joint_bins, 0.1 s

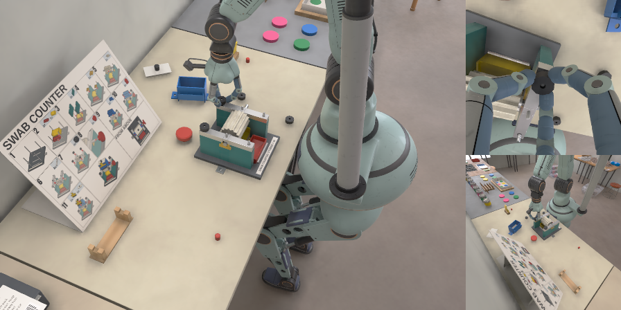R joints -11 0 135 -3 35 114, 287 58 119, -1 0 -100, -18 -98 0, 19, tips 0 -18 146, 17 5 146, -12 12 146. Torso joints 208. Base. Camera -91 933 1013, 23 -60 -77, -92 -38 2

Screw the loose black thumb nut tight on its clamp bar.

128 128 128 128 128 128 7 128 128 128 127 129 128 128 127 127 128 128 128 128
